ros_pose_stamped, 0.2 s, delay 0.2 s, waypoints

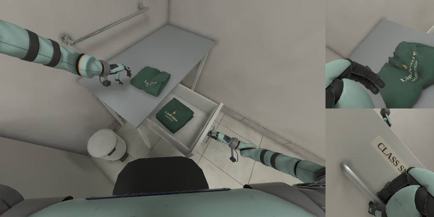R 324 -313 57, 42 52 -75, 48 57 67, 0, tips 14 39 102, 17 45 105, 4 42 103. L 563 166 323, 13 -11 -99, -78 61 -17, 45, tips 12 -10 104, 18 -68 105, 3 -68 105. Base. Head -3 52. Camera 137 -3 732, 51 -3 -86, -5 -100 1
right_pose: {position: {x: 0.3240, y: -0.3131, z: 0.0571}, orientation: {x: 0.318, y: 0.878, z: 0.336, w: 0.119}}
right_gripper: {position: 0.0000}
right_thumb: {thumb_x: 0.0139, thumb_y: 0.0394, thumb_z: 0.1025}
right_index: {index_x: 0.0167, index_y: 0.0454, index_z: 0.1050}
right_middle: {middle_x: 0.0040, middle_y: 0.0416, middle_z: 0.1032}
left_pose: {position: {x: 0.5629, y: 0.1664, z: 0.3229}, orientation: {x: -0.437, y: 0.896, z: -0.077, w: 0.037}}
left_gripper: {position: 0.0453}
left_thumb: {thumb_x: 0.0125, thumb_y: -0.0102, thumb_z: 0.1044}
left_index: {index_x: 0.0177, index_y: -0.0680, index_z: 0.1053}
left_middle: {middle_x: 0.0034, middle_y: -0.0682, middle_z: 0.1051}
base: {forward: 0.0000, left: 0.0000, turn_left: 0.000}
head: {pan: -0.052, tilt: 0.900}

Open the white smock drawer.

right_pose: {position: {x: 0.3161, y: -0.3265, z: 0.0567}, orientation: {x: 0.318, y: 0.879, z: 0.335, w: 0.119}}
right_thumb: {thumb_x: 0.0160, thumb_y: 0.0597, thumb_z: 0.0909}
right_index: {index_x: 0.0164, index_y: 0.0275, index_z: 0.0970}
right_middle: {middle_x: 0.0037, middle_y: 0.0367, middle_z: 0.1005}
left_pose: {position: {x: 0.5626, y: 0.1658, z: 0.3233}, orientation: {x: -0.437, y: 0.896, z: -0.076, w: 0.037}}
left_gripper: {position: 0.0457}
left_thumb: {thumb_x: 0.0126, thumb_y: -0.0102, thumb_z: 0.1043}
left_index: {index_x: 0.0175, index_y: -0.0682, index_z: 0.1054}
left_middle: {middle_x: 0.0039, middle_y: -0.0685, middle_z: 0.1051}
base: {forward: -0.0002, left: 0.0005, turn_left: -0.001}
